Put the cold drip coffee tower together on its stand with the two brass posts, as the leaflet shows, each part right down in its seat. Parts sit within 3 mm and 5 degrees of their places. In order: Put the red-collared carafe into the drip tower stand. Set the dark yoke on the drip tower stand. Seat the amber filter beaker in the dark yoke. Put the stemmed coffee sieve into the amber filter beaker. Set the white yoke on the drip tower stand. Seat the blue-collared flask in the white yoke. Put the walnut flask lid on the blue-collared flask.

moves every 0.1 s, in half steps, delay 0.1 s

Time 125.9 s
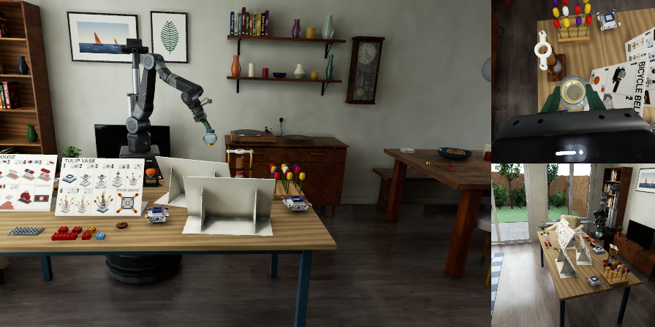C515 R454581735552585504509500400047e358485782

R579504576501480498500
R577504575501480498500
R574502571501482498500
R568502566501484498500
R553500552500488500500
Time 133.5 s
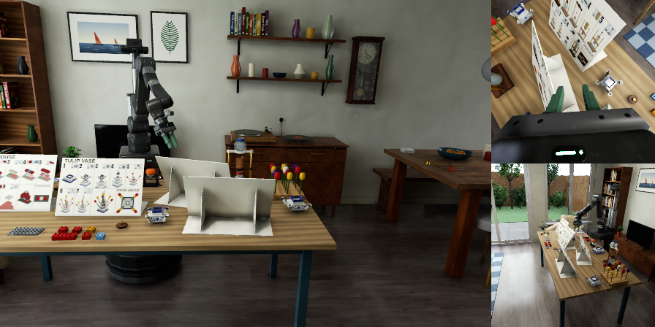C515 R408594669546585474450501413035e352492756

R438568435500516500500
R440572436500516500500
R443574439500516500500
R444576442498516499500
R445576440497514501500
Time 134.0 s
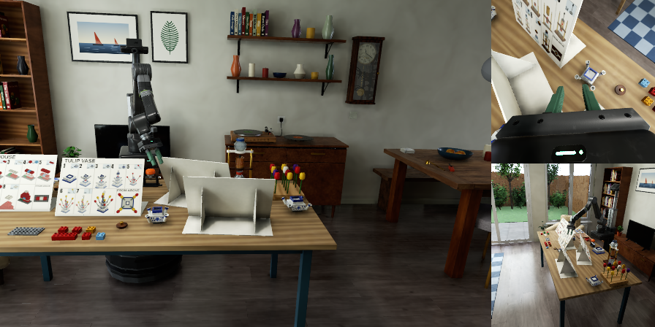C515 R392613650541585468438501422035e352502739

R445576440499514502500
R445576440500514500500
R444576442500514500500
R444576442498514499500
R444578442498512499500
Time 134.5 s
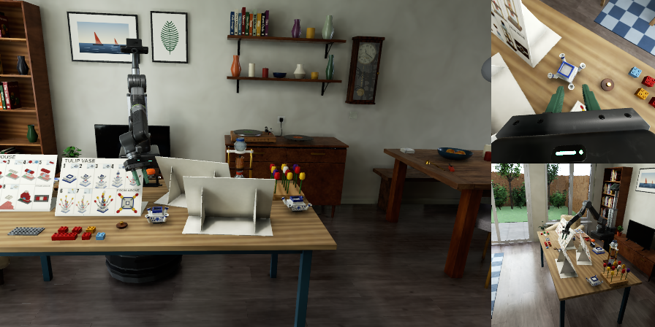C515 R377634633537585462428500430035e349517721

R444578442500512500500
R446576443499512502500
R447572443497512501500
R452568448498510499500
R462552459500508500500
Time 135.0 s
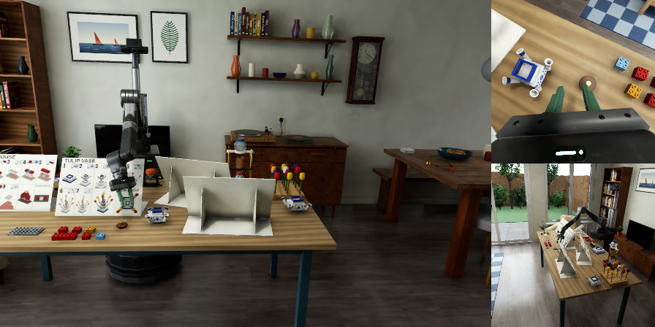C515 R363655617532585458421500439035e344537707

R475534474500506500500
R487514489
hold
hold
hold
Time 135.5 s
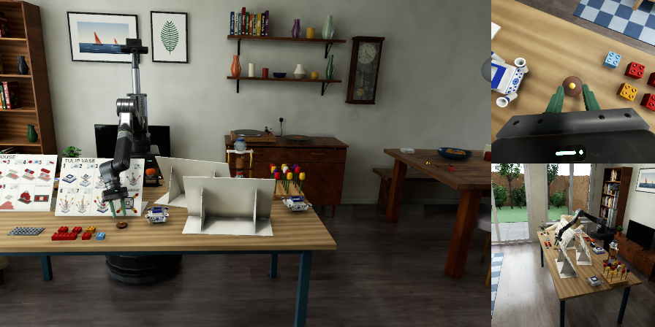C515 R356663611531585457418501442035e341547702

hold
hold
hold
R504498502
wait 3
R503510499
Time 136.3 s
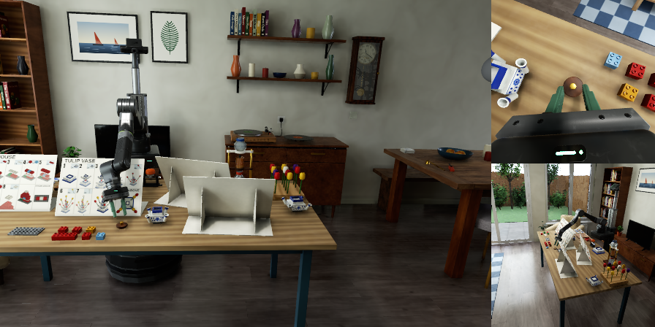C515 R357663611531585457418500442035e342547702

R505522494
R509528491
R509528491
R507522495
R504516497
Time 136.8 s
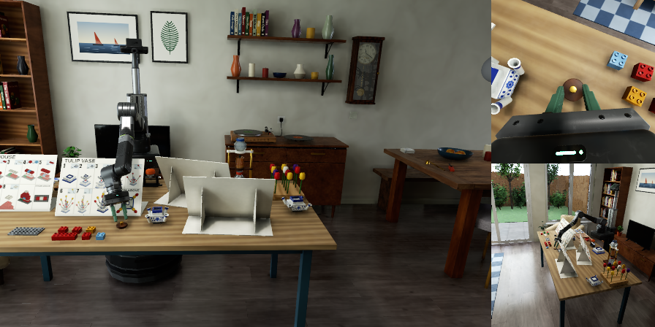C515 R359669609531585457418500442035e343552700

R503506499
R502502501
hold
R499498502499500502471
hold
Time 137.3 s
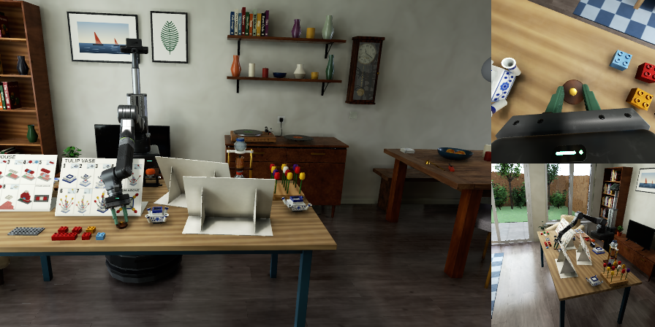C515 R359671608531585457418500442035e343555699

hold
hold
hold
hold
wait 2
R501476503
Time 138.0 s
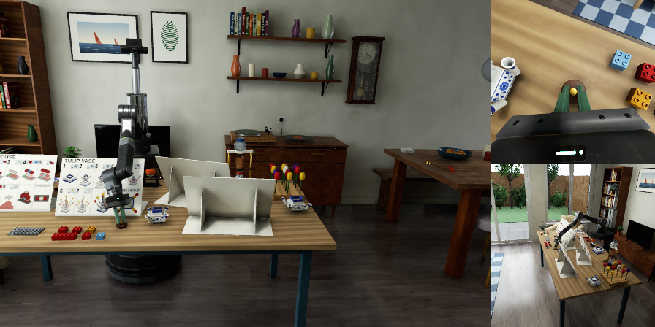C515 R359671608530585457418500442014e343555699

R503450504
R510424511500498500500
R521412526500496500500
R536408540500494500500
R547416554500490500500
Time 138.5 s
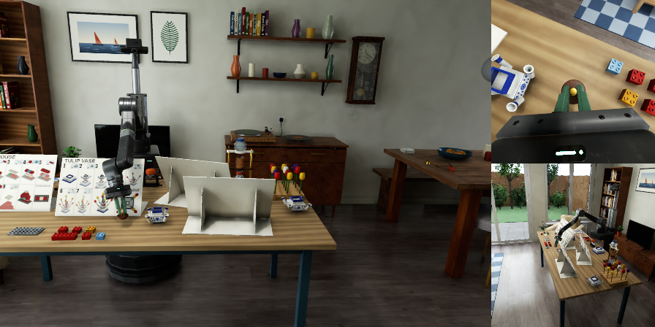C515 R361657610531585457419500441014e344543704

R554422559500488500500
R555422562501488498500
R555420562503488499500
R553420561502488501500
R554422559500488500500
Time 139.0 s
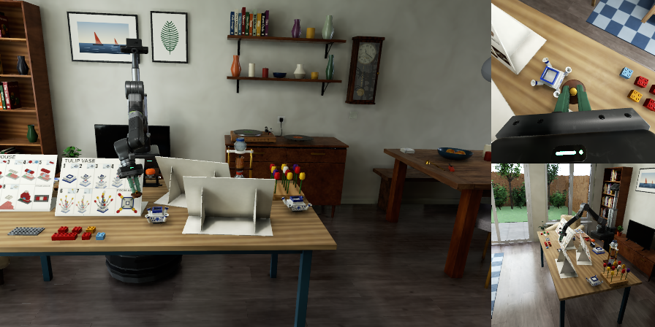C515 R375636626535585460425500434014e349522717

R553422561500488500500
R553422561500486500500
R553420561500486500500
R553422561500486500500
R553422561500486500500
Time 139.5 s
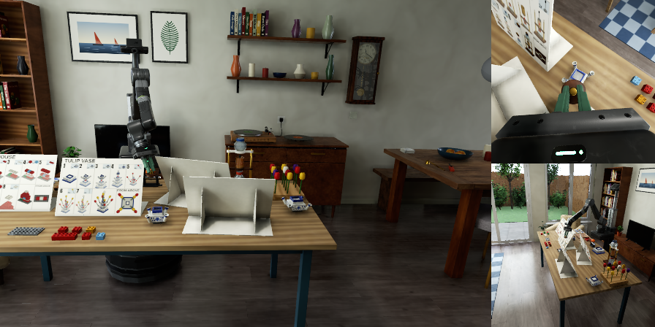C515 R389615642539585465434499425014e352506734

R555422562500486500500
R555424562501486498500
R555426565501484498500
R557430565500484500500
R560434569500484500500
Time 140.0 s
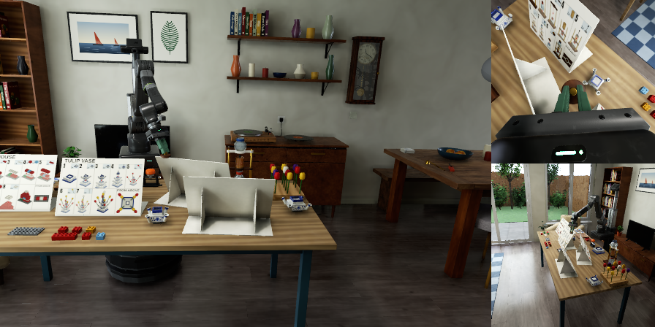C515 R404595658544585470444500417014e353495750

R563440573500482500500
R565448576500480500500
R566458579500480500500
R569470582501480498500
R572482586501478498500
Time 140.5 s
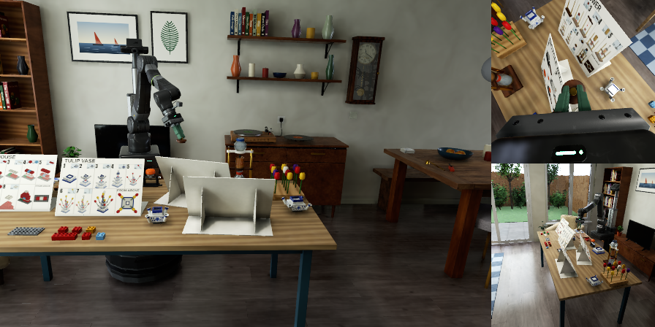C515 R421580678547585477459499409014e353488764

R572492586500476500500
R572498586500478500500
R572498586500478500500
R572498586501478498500
R572498586501478498500
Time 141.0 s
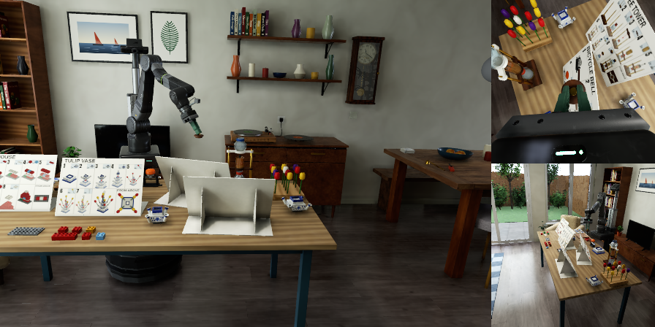C515 R441578701551585487478499402014e358487773

R572498586500478500500
R571498588500478500500
R569498587501478498500
R570498585501478498500
R570498585500478500500
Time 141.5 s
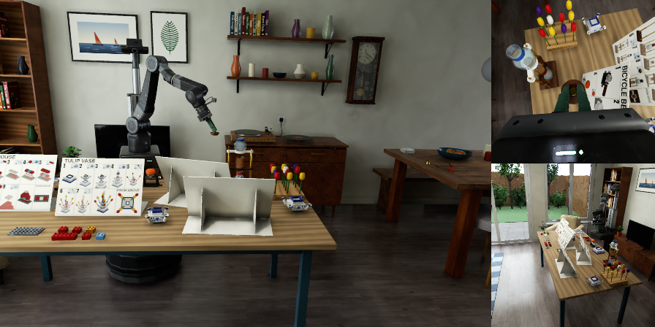C515 R461578724553585498498499400014e365488778

R570498585500478500500
R570498585501480498500
R570496585501480498500
R570498585500480500500
R568498584500482500500
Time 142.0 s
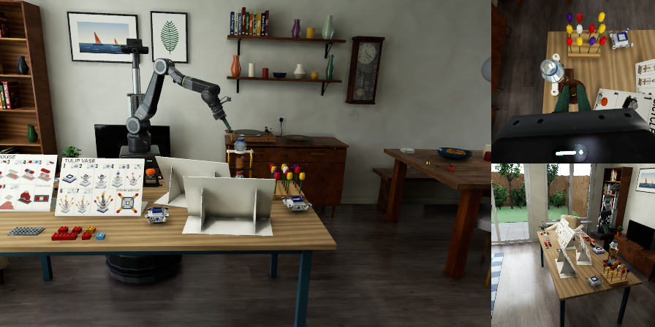C515 R480578747552585508518499402014e375492784

R564500580501484498500
R550514562501486498500
R533530542501490498500
R515538520
R503534508
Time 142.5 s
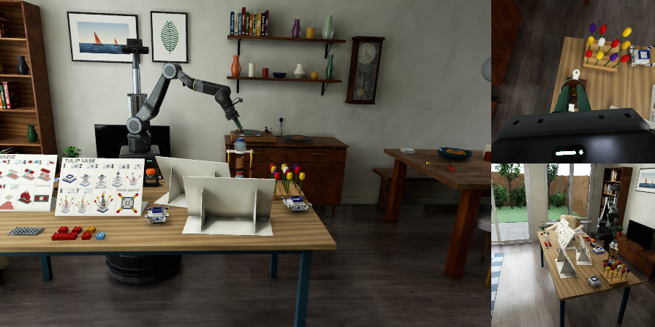C515 R496582765550585516531499405014e385498788

R497520501
R498506499500500500500
hold
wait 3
R496498500
R494498499
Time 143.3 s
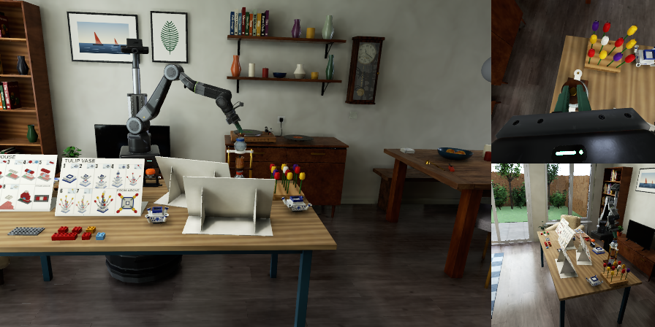C515 R497587766550585516532499405014e388499788

hold
hold
hold
R497500501
R496504500
R496508500
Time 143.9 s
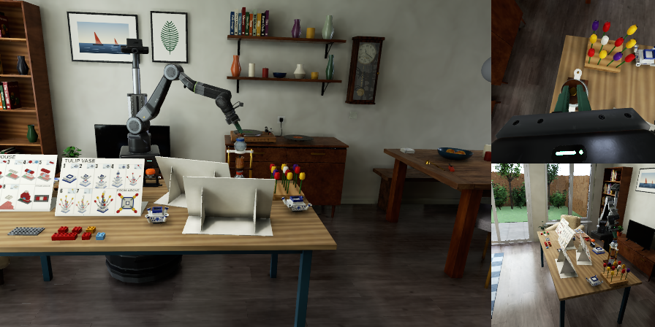C515 R496587766550585516532499405014e387499788

R496508500
R497508501
R497508501
R497508501
R498508499
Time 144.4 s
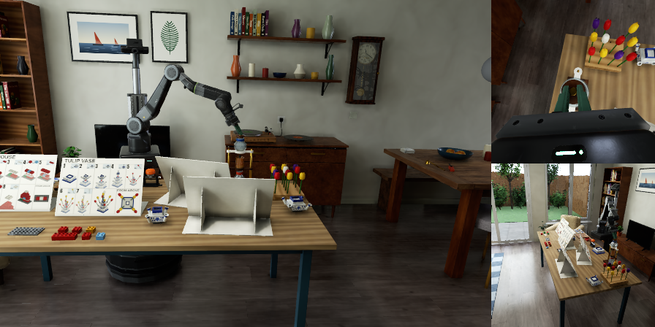C515 R496590766550585516532499405014e388500788

R498508499
R497508501
R497504501
R497500501
hold
hold
R497500501500500500516
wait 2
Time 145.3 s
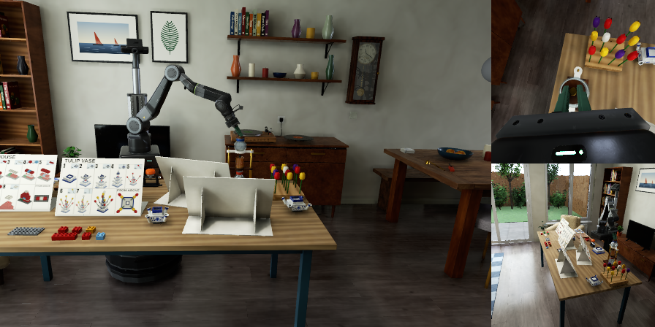C515 R496592765550585516532499405014e389500787

hold
hold
hold
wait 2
R488480497
R475462492500500500540
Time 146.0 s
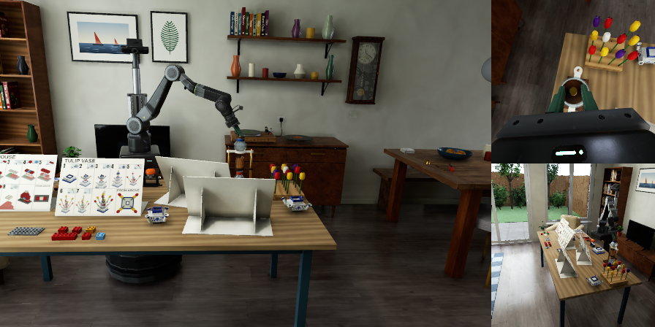C515 R496592766550585516532499405030e389500787

R455442487
R442434483500502500500
R425438477500506500500
R415450474500510500500
R413458473500512500500
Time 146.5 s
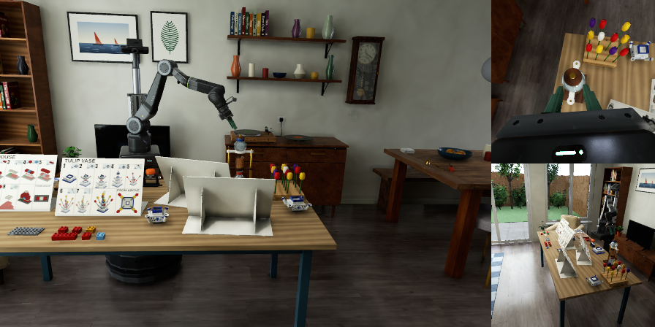C515 R484579761551585515530499404049e375492788

R421462475500512500500
R441470480499508502500
R460480487499504502500
R478492494500502500500
hold
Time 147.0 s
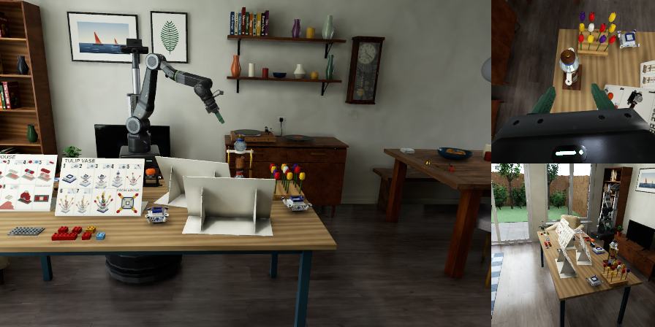C515 R466570755552585510521499402070e359484790

hold
hold
hold
hold
hold
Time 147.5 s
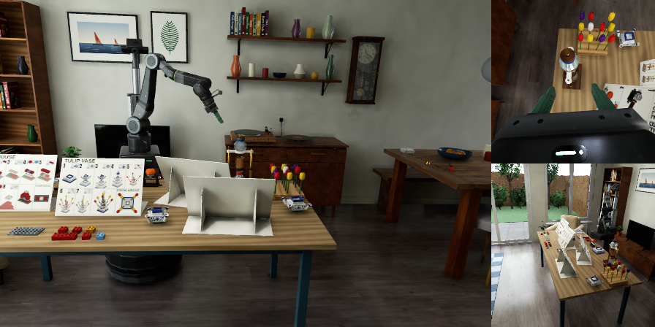C515 R465570755552585510521499402070e359484790

hold
hold
hold
hold
hold
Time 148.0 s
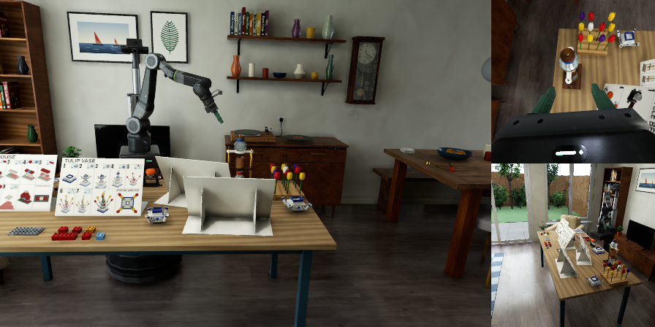C515 R465570755552585510521499402070e359484790

done
